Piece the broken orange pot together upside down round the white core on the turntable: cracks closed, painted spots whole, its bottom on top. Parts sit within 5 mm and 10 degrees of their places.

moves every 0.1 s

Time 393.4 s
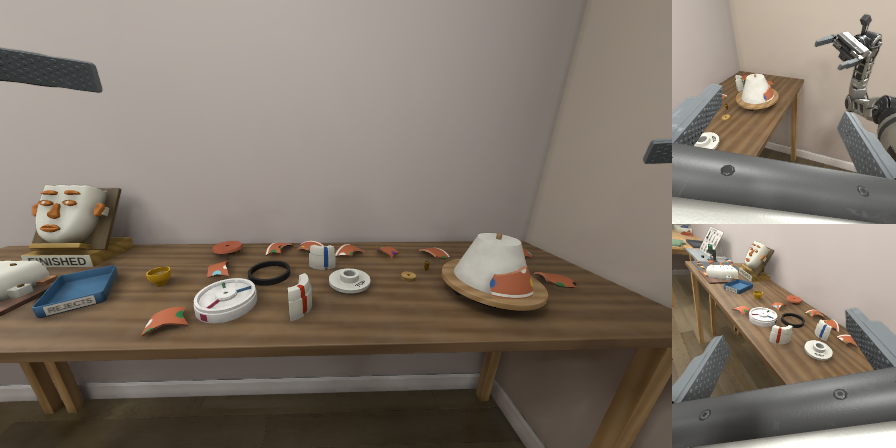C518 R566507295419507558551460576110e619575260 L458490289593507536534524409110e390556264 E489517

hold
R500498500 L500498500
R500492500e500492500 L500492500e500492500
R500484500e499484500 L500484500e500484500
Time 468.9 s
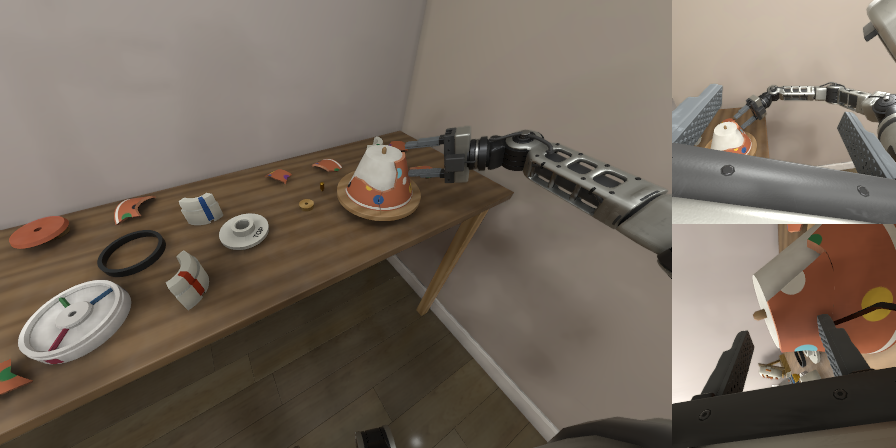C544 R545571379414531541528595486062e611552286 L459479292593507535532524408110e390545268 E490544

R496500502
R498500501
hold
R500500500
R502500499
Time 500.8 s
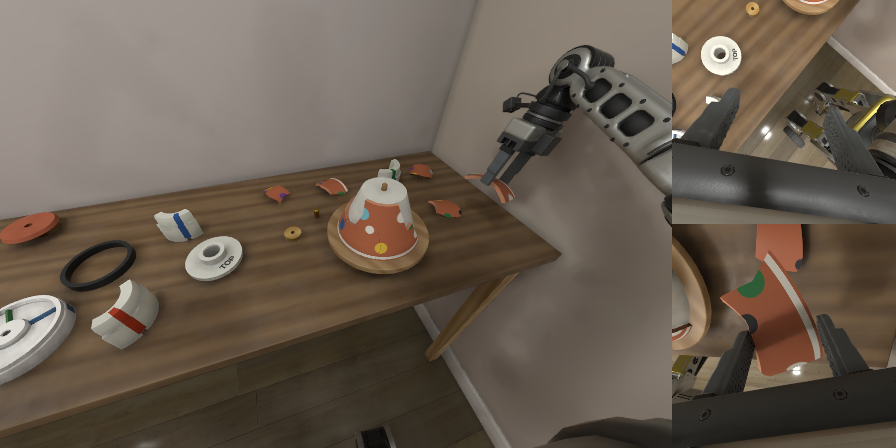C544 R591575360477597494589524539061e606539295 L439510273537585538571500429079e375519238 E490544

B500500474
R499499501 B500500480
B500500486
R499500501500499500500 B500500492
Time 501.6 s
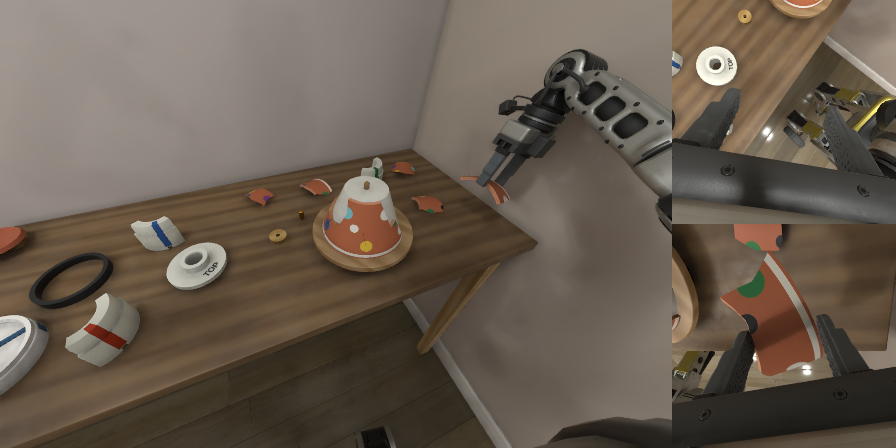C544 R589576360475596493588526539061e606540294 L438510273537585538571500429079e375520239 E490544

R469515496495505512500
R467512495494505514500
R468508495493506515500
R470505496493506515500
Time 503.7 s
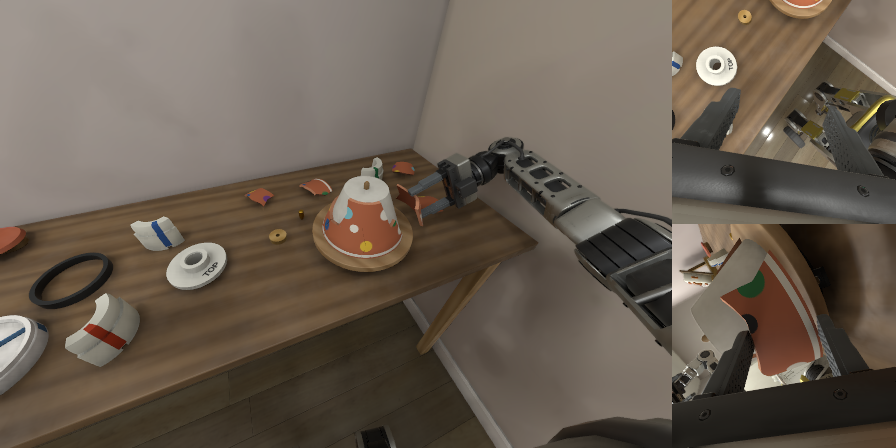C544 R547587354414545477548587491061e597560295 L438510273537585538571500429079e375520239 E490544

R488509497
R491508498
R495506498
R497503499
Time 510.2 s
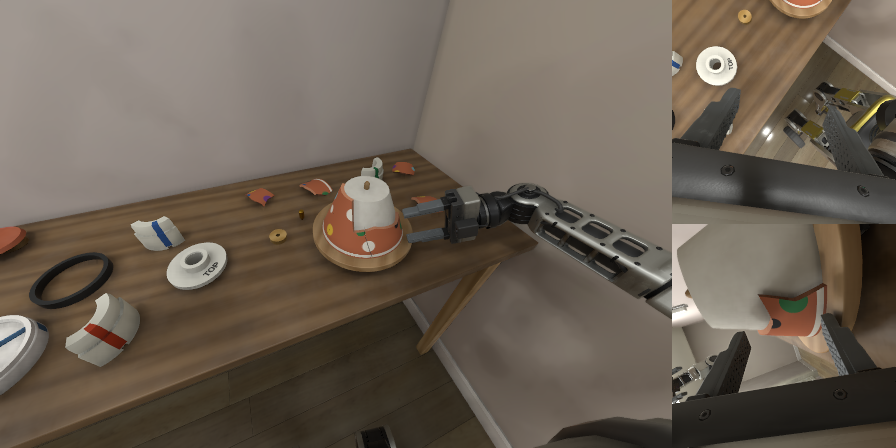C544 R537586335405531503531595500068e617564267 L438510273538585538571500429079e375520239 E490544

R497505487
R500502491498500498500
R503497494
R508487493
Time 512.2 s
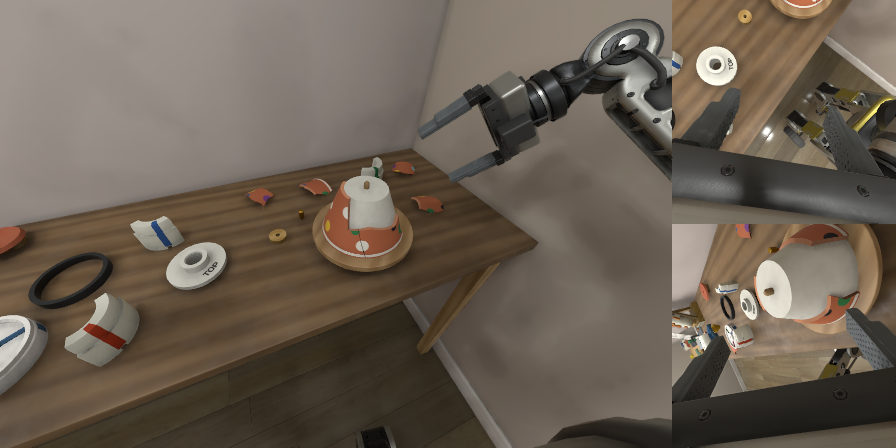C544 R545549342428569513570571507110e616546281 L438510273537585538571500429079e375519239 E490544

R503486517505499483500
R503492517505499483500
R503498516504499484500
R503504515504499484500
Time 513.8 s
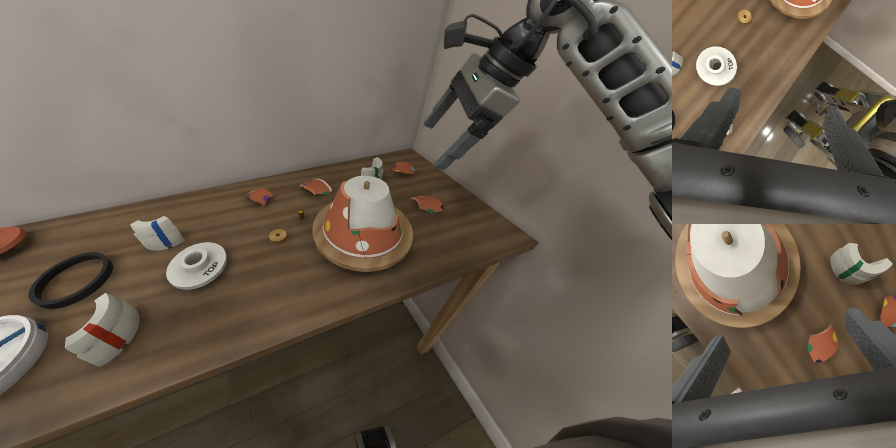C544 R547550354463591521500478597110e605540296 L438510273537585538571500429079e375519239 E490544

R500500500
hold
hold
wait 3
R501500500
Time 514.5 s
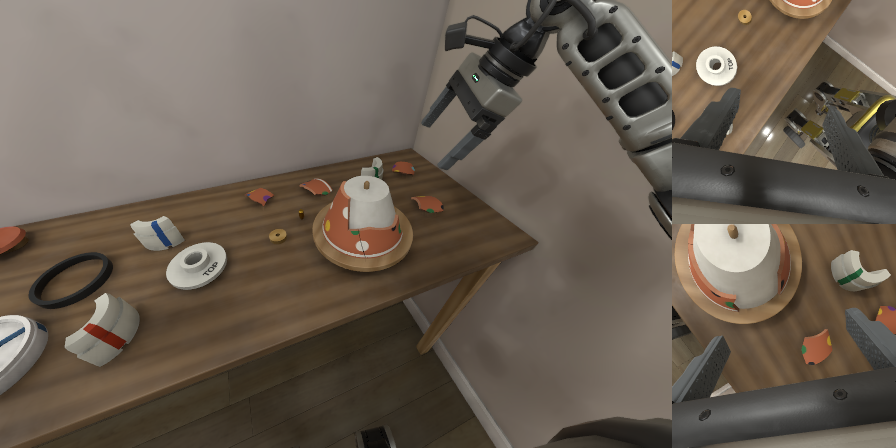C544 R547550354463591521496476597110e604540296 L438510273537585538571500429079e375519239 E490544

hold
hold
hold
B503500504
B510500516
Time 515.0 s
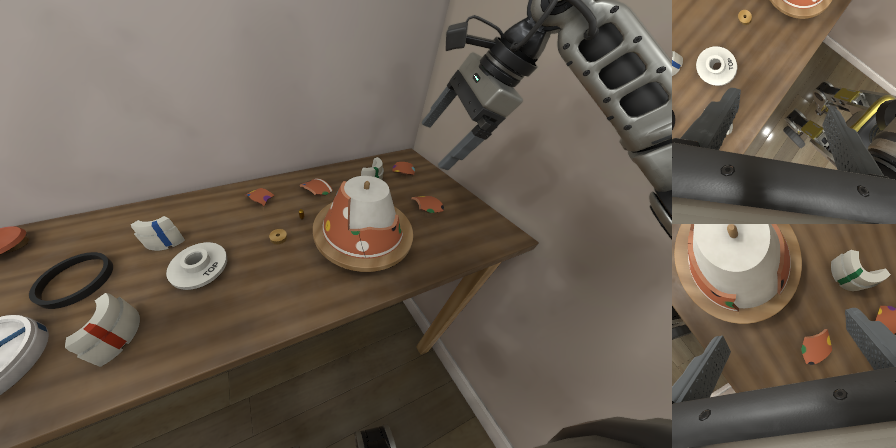C544 R547550354463591521496476597110e605540296 L438509273537585538571500429079e375519240 E490544

B520501533
R498501502 B530501549
R497500502 L498501501 B537502560
R498500501 B540502565
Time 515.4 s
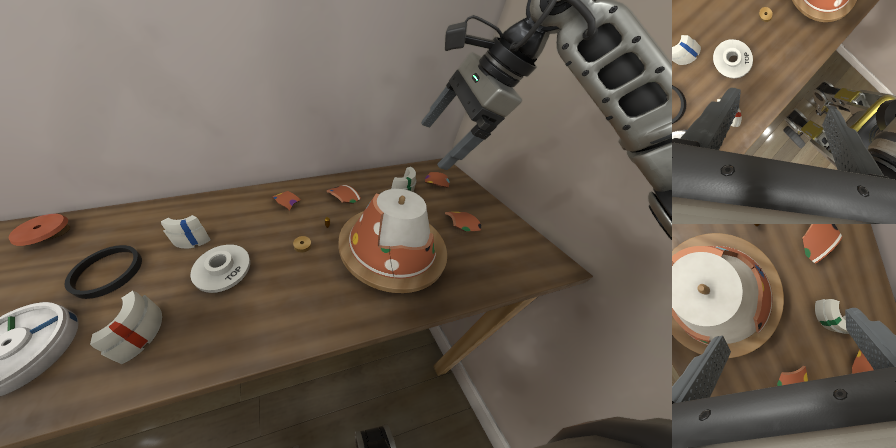C544 R547550354463591521496476597110e604540296 L438510272537585538571500429079e375520239 E490544

B540502565
B537502560
B530502550
B521501536
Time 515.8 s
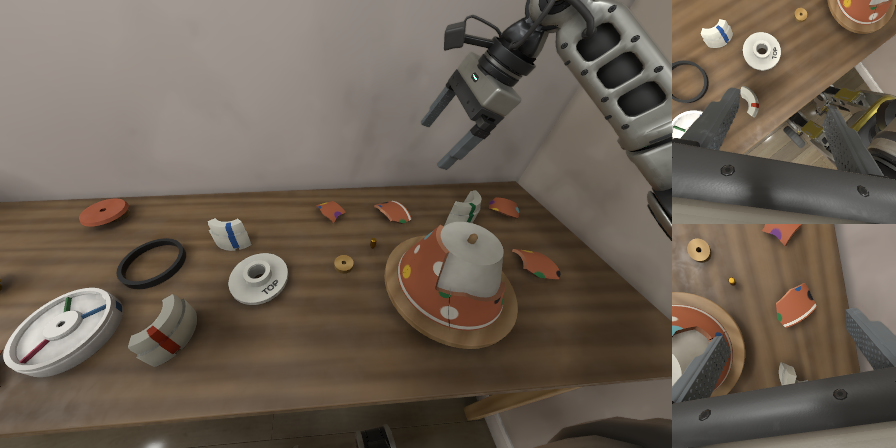C545 R547550354464591520496477597110e604540296 L438510272537585538571500429079e375519239 E490544

B511500519
R502499498
R503500499 L502499500
hold
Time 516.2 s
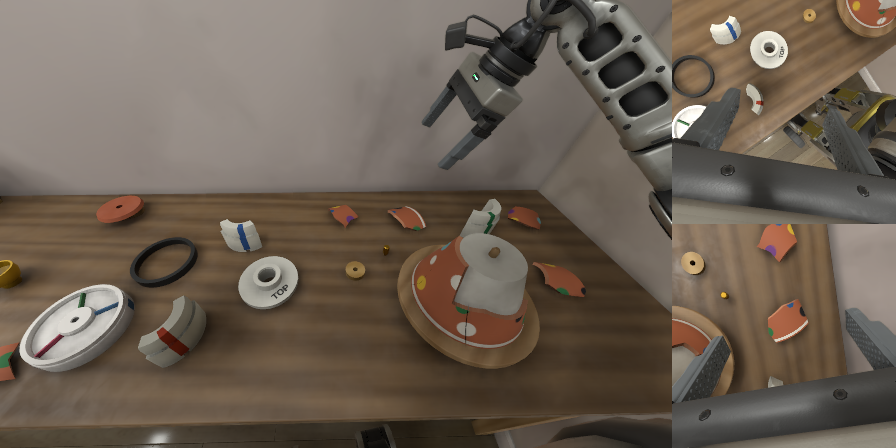C544 R547550354464591521496476597110e604540296 L438509273537585538571500429079e375519239 E490544

hold
hold
hold
R500502500
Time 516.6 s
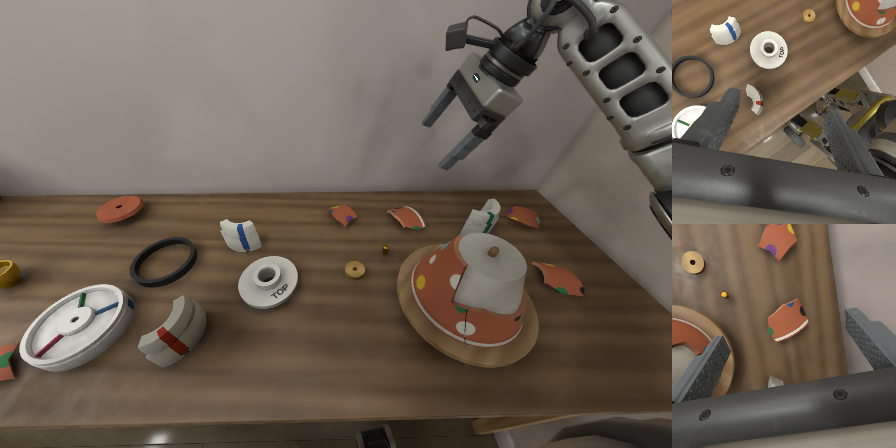C544 R548550354463591521496476597110e605540296 L439509273537585538571500429079e375519240 E490544

R501515501502497497500
R502531503503494493500
R502543504504492491500
R502548504504491490500
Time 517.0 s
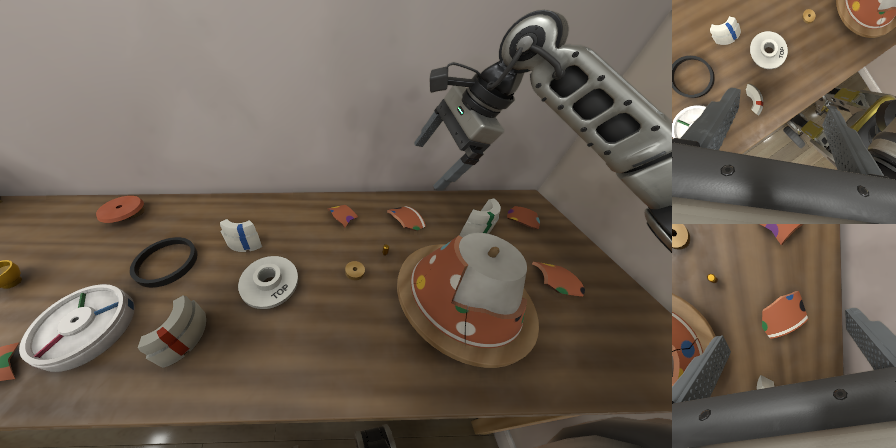C544 R548564356471593522484473595110e606543294 L439509273537585538571500429079e375519240 E490544

R502551504505490489500
R503550505505491489500
R503543504504492490500
R501532503503493492500
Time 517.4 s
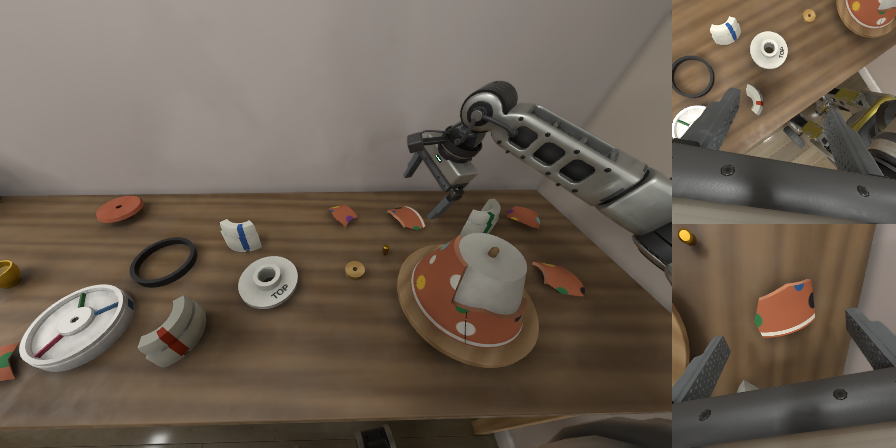C544 R549584357482595525467471590110e606549292 L439509273537585538571500429079e375519240 E490544

R500517501502496496500
R500505500
R501500500
hold
R500501501
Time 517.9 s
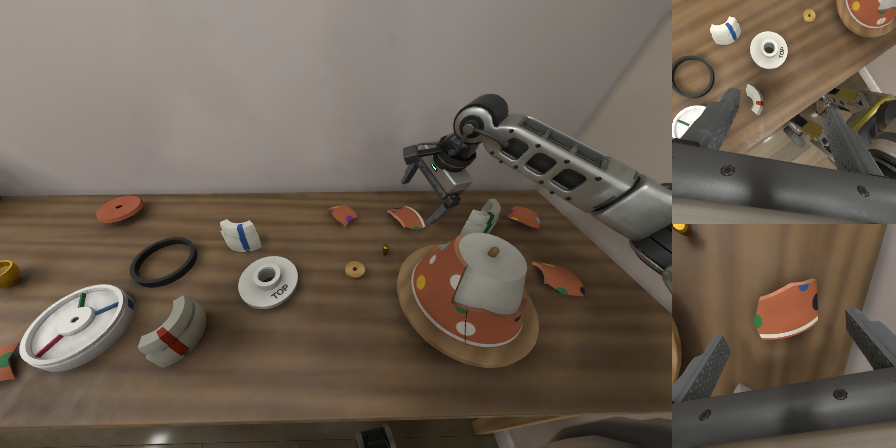C544 R549587358484595526465470589110e606550292 L439509273537585538571500429079e375519240 E490544

R501509505497501498500
R502517509494502497500
R502520512492503495500
R502520512490504494500
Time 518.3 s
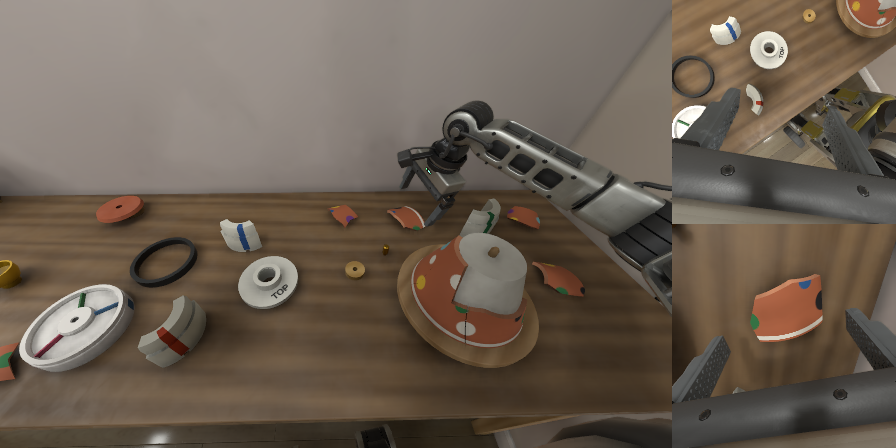C544 R550593361489598519466479592110e601552296 L439509273537585538571500429079e375519240 E490544

R501520511489504494500
R501520509489503494500
R501520506492502494500
R501519502494502496500
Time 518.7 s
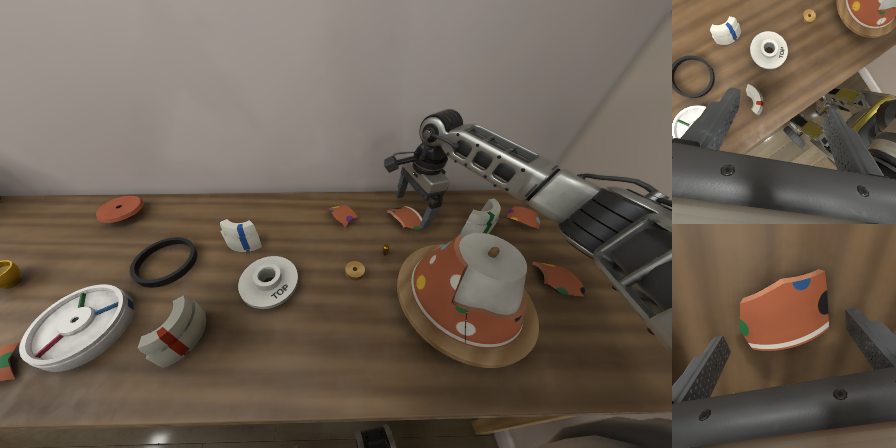C544 R551602365498600503469496595110e590553302 L439509273537585538571500429079e375519239 E490544

R500516500497501498500
R500513500
R500509500
R501505500
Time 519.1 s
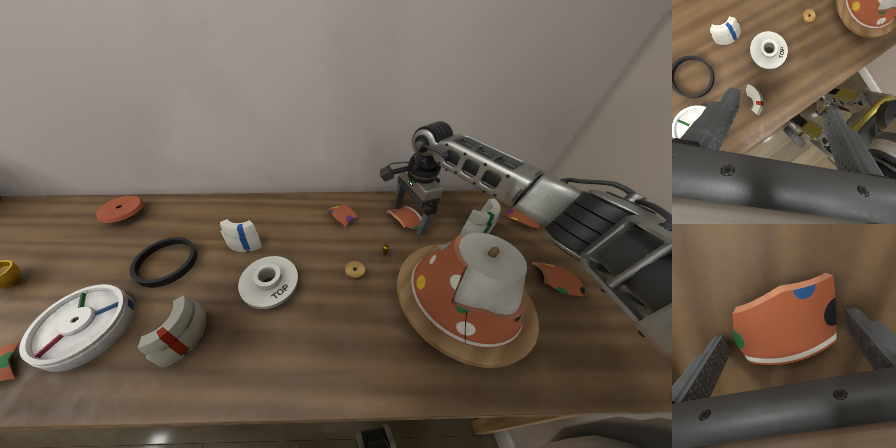C544 R551607365500600501470499595110e588555303 L439509273537585538571500429079e375519240 E490544

hold
R500501501
hold
R500500500
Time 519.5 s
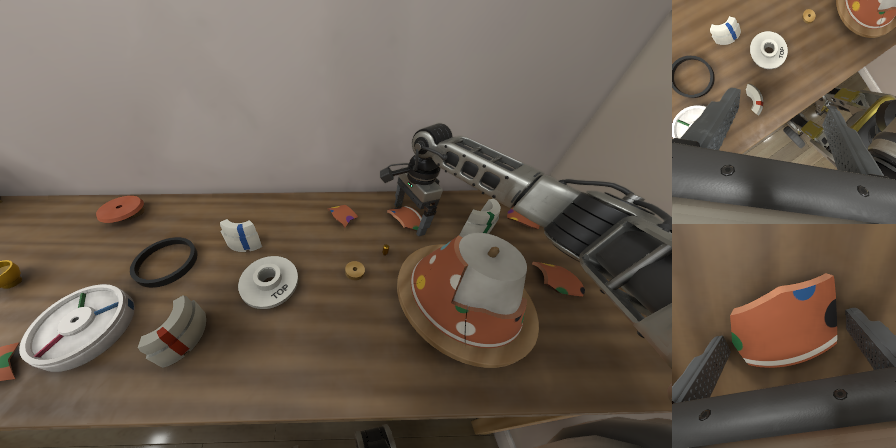C544 R551608365500600501470499595110e588555303 L439509273537585538571500429079e375519240 E490544

R500499500500500500496
hold
R500500500500500500496
hold
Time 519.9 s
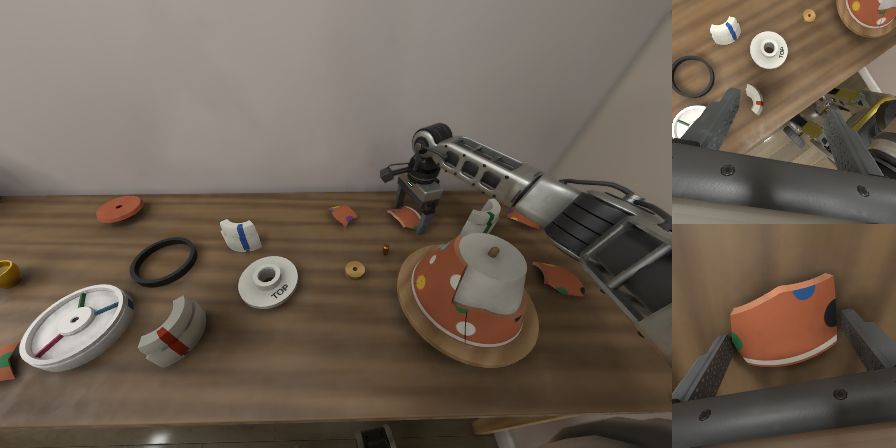C544 R551608365500600501470499595102e588555303 L439509273537585538571500429079e375519240 E490544

R500500500500500500496
R500500500
R500500500500500500496
hold
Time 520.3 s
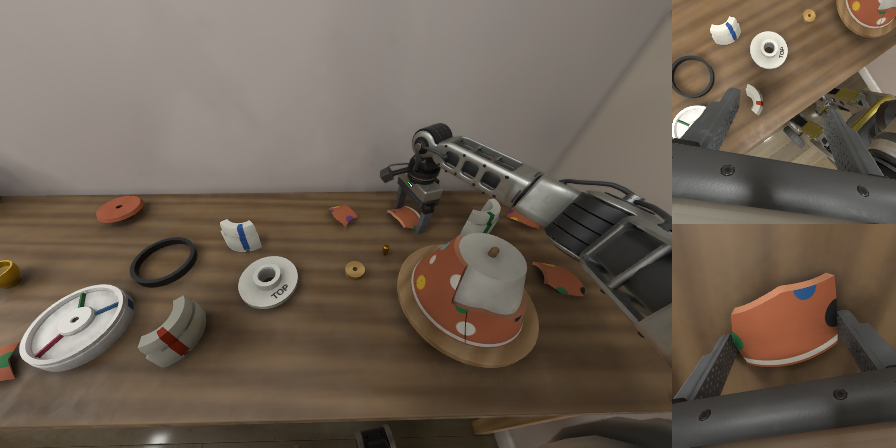C544 R551608365500600501470499595095e588555303 L439509273537585538571500429079e375519240 E490544

R500500500500500500496
hold
hold
R500496500
R500491500
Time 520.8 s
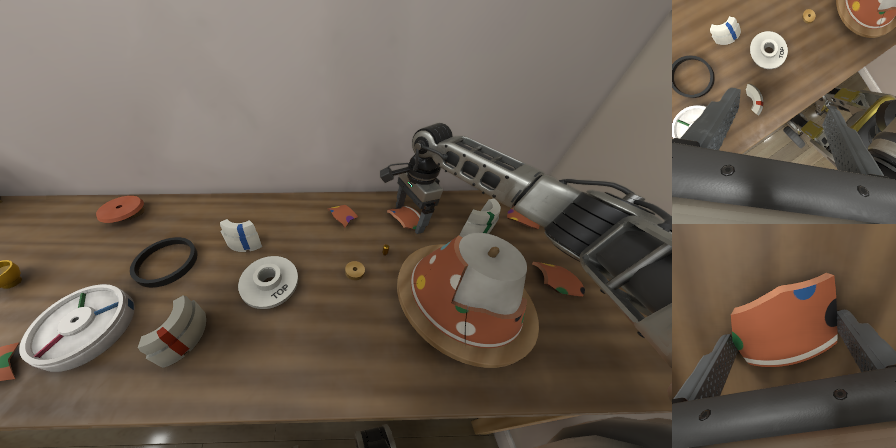C544 R551607365500600501470499595095e588555303 L439509273537585538571500429079e375519240 E490544

R500481500
R500473500
R500469500
R500472500
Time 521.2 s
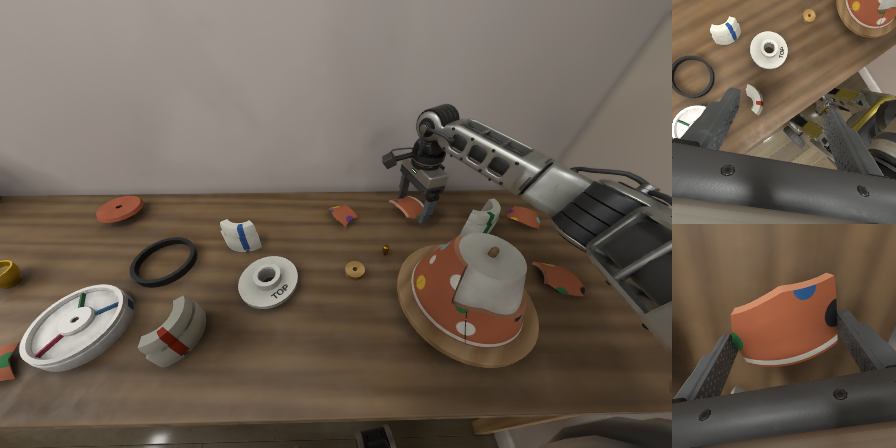C544 R551597365500600501470499595095e589551304 L439509273537585538571500429079e375519240 E490544

R500483500
hold
hold
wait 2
R499500500
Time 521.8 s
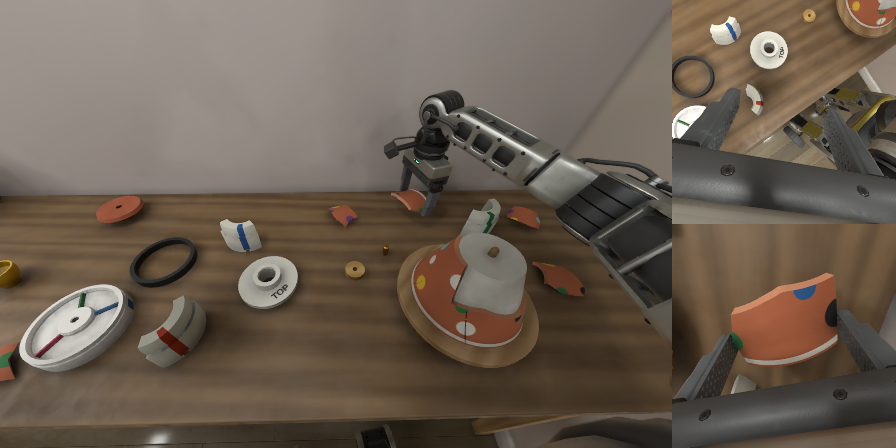C544 R551593365500600501470499595095e589549305 L439509273537585538571500429079e375519240 E490544

hold
hold
hold
R500487496499501505500
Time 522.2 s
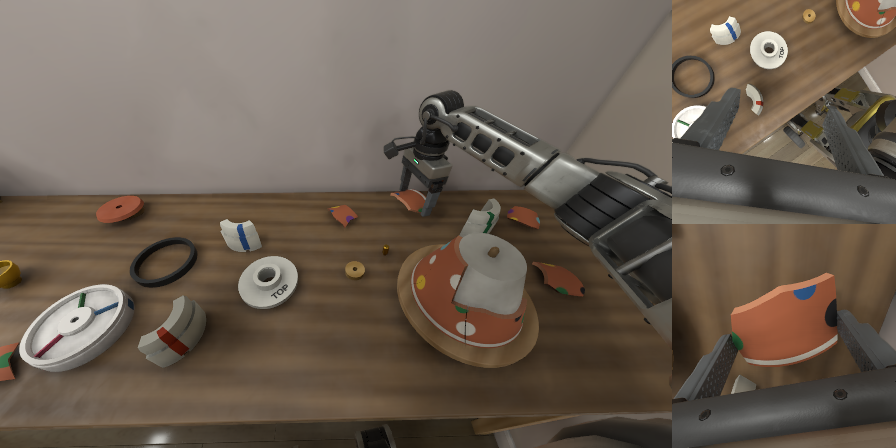C544 R550593365499600500470499595095e589549305 L439509273537585538571500429079e375519240 E490544

R501475492498502511500
R503471488496502515500
R503475485495502517500
R502482485496502515500
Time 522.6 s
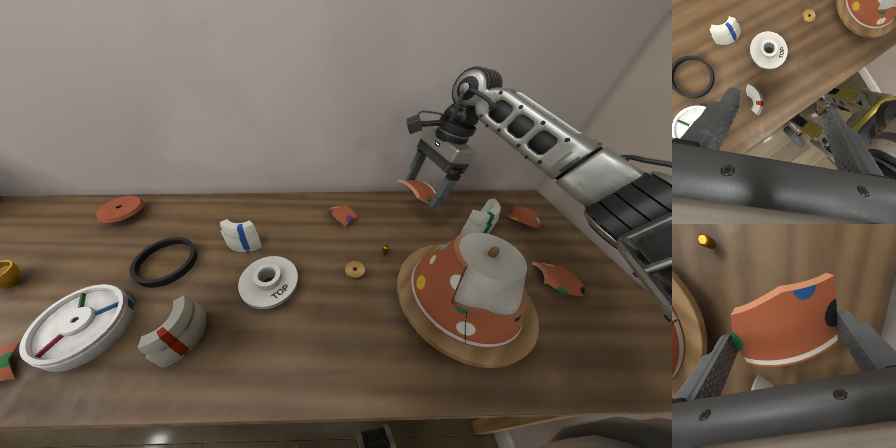C544 R551581359477597496474498597095e596547301 L439509273537585538571500429079e375519239 E490544

R502489487497502512500
R501495492
R500499498499500502500
hold
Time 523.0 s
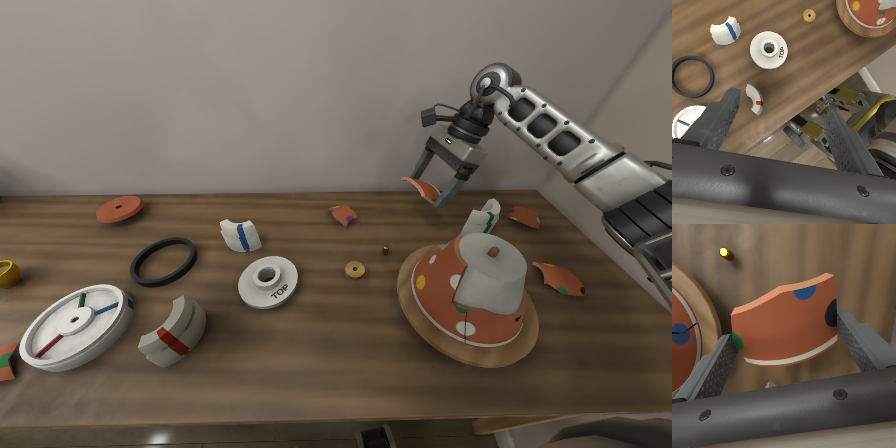C544 R552579357469595494475498597095e599548298 L439509273537585538571500429079e375519240 E490544

hold
R500499500 B499500499
B496500490
B491500474
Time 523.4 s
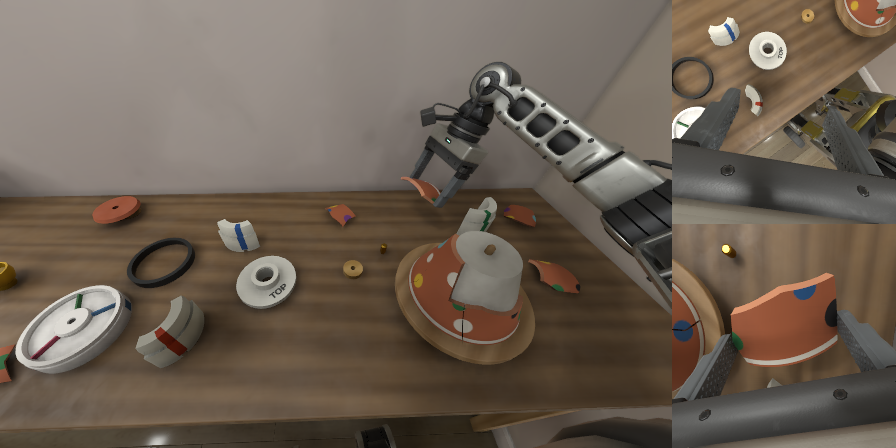C545 R552579357469595494475499597095e599548300 L439510273538585538571500429079e375519239 E490544

R502500499 B486501457
B481501444
L501500500 B478501437
R501499499 B478501436
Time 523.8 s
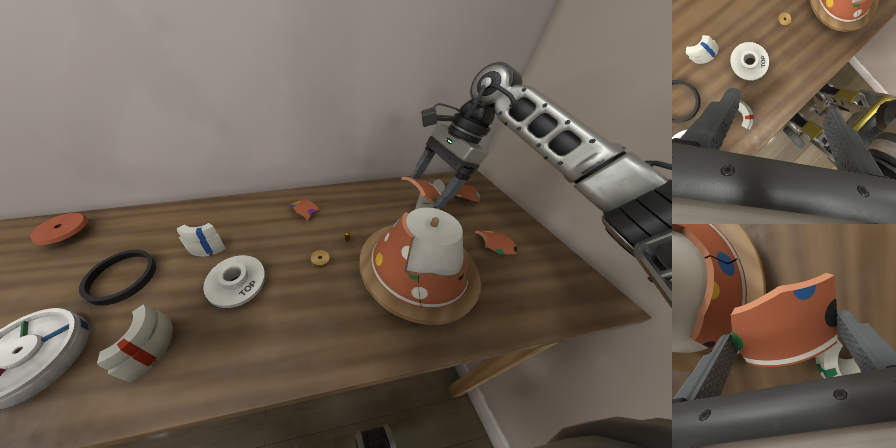C544 R552579357469595494475498597095e597548302 L439509273537585538571500429079e374519238 E490544

B481501442
B485501453
B490501469
R498500501 L499500500 B495500487
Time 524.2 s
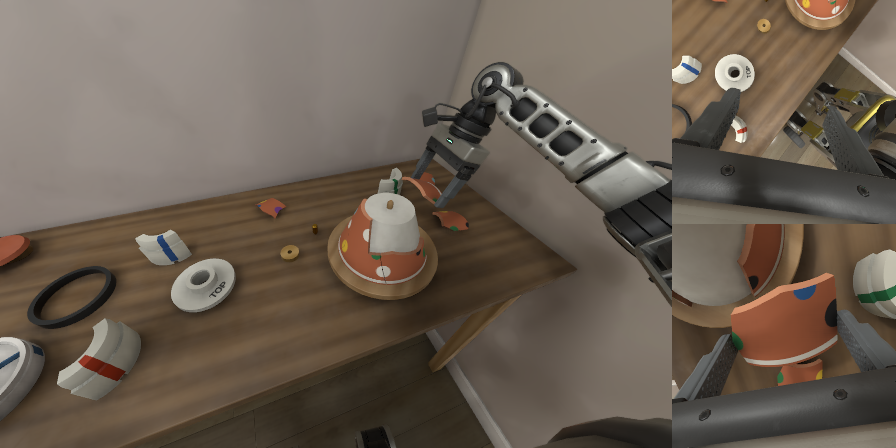C544 R552579357469595494475498597095e599548299 L439509273537585538571500429079e375519240 E490544

R497500501
L499500500
hold
hold
hold
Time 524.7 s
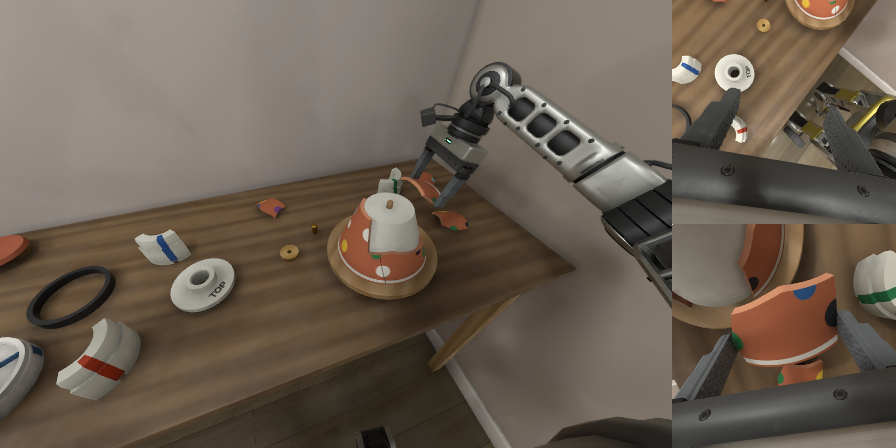C544 R552579357469595494475498597095e599548298 L439509273537585538571500429079e375519240 E490544

hold
R500502495499501504500
R500504489498501508500
R500505488497501509500
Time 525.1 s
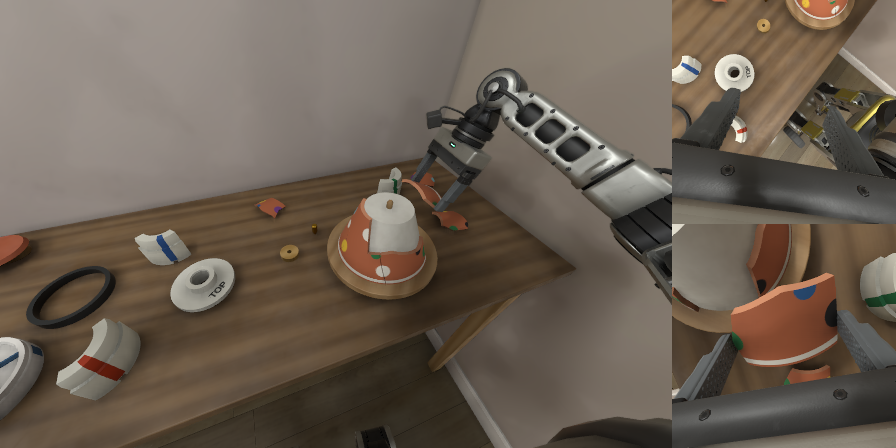C544 R552580354464593493476498597095e602549296 L439509273537585538571500429079e375519240 E490544

R500504489497501508500
R501503488497501509500
R502502487497501511500
R503502485496502513500
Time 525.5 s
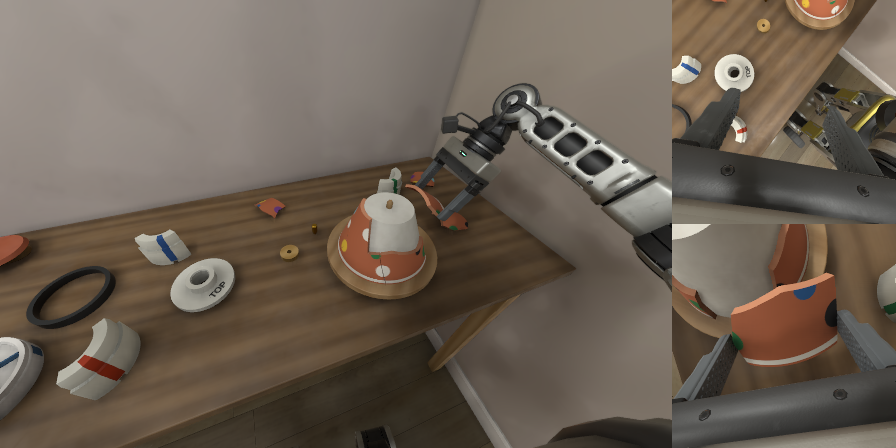C544 R552581349449585489478499598095e606552291 L439509273537585538571500429079e375519240 E490544

R502503483496502514500
R501504484496502515500
R500504485496502516500
R499505486495502516500
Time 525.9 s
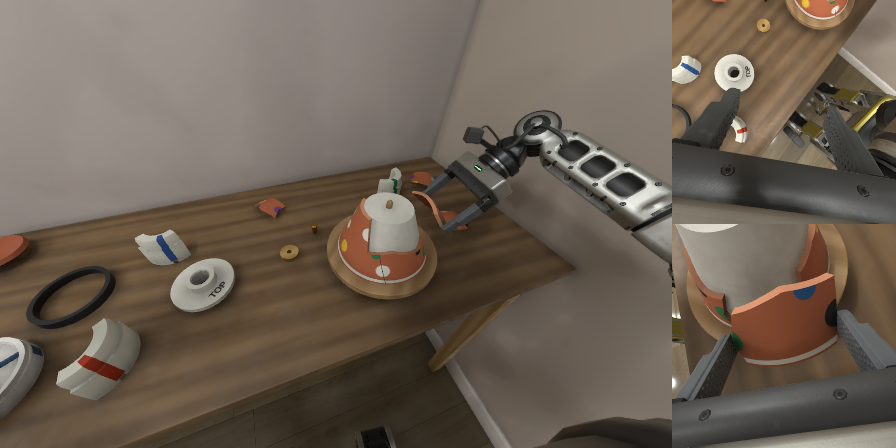C544 R552583342430571486481501598095e613554282 L439509273537585538571500429079e375519240 E490544

R498506487495502516500
R496507488496502515500
R495508489496503515500
R495508491496502513500
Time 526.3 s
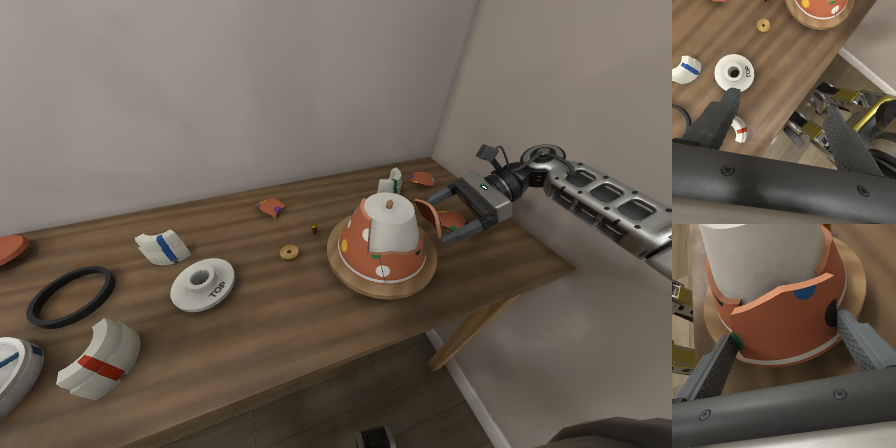C544 R551586337417554485484503599095e616558276 L439509273537585538571500429079e375519240 E490544

R496506494497501510500
R497504497
hold
R499500500500500500500
hold
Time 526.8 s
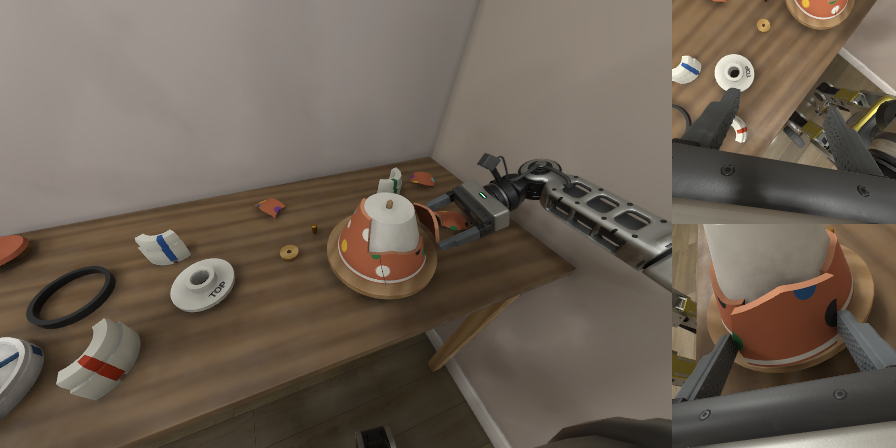C544 R550588336413546485485504599095e616560274 L439509273537585538571500429079e375519240 E490544

hold
hold
R500499500
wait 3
R493504499
R487508498
